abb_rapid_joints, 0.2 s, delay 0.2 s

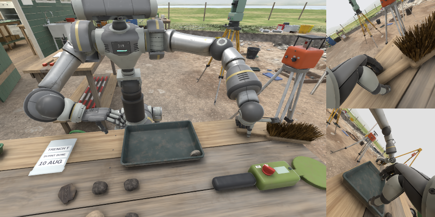R joints 60 35 -41 101 -78 68 125, 559 -23 976, 4 43 -90, -12 90 42, 65, tips 13 0 105, 18 78 106, 3 78 105, -10 77 102, -23 78 90. L joints 110 53 -128 63 -93 93 -9, 556 548 876, 9 23 -97, 92 -39 0, 45, tips 12 -10 105, 18 -68 105, 4 -68 105, -11 -69 102, -23 -71 92. Torso joints 214. Camera 982 104 1348, -81 11 -58, 13 99 0
T_ROB_R: MoveAbsJ [60.1,34.7,-41.3,100.9,-78.5,68.1,124.9], vmax, fine, tool0;
T_ROB_R: g_MoveTo 64.8;
T_ROB_R: Set_thumb [12.6,0.4,104.6];
T_ROB_R: Set_index [17.9,77.9,105.5];
T_ROB_R: Set_middle [3.4,77.6,105.4];
T_ROB_R: Set_ring [-10.4,77.2,102.4];
T_ROB_R: Set_little [-23.1,78.2,90.4];
T_ROB_L: MoveAbsJ [110.0,53.3,-128.2,62.9,-92.7,93.4,-9.1], vmax, fine, tool0;
T_ROB_L: g_MoveTo 45.4;
T_ROB_L: Set_thumb [12.4,-10.1,104.6];
T_ROB_L: Set_index [18.0,-68.0,105.3];
T_ROB_L: Set_middle [3.7,-68.2,105.1];
T_ROB_L: Set_ring [-10.9,-68.8,101.8];
T_ROB_L: Set_little [-23.0,-70.9,91.8];
Set_torso [213.5];

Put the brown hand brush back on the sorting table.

T_ROB_R: MoveAbsJ [54.5,48.1,-33.4,115.4,-75.9,61.7,138.4], vmax, fine, tool0;
T_ROB_R: g_MoveTo 80.6;
T_ROB_R: Set_thumb [12.5,-10.8,103.6];
T_ROB_R: Set_index [18.0,88.9,104.6];
T_ROB_R: Set_middle [3.3,89.9,105.4];
T_ROB_R: Set_ring [-10.4,90.0,102.5];
T_ROB_R: Set_little [-23.5,88.3,85.8];
T_ROB_L: MoveAbsJ [110.0,53.4,-128.3,62.9,-93.2,92.9,-10.0], vmax, fine, tool0;
T_ROB_L: g_MoveTo 32.7;
T_ROB_L: Set_thumb [12.5,-16.9,104.6];
T_ROB_L: Set_index [18.0,-61.0,105.4];
T_ROB_L: Set_middle [3.7,-60.9,105.1];
T_ROB_L: Set_ring [-10.9,-61.7,101.8];
T_ROB_L: Set_little [-23.0,-65.2,91.9];
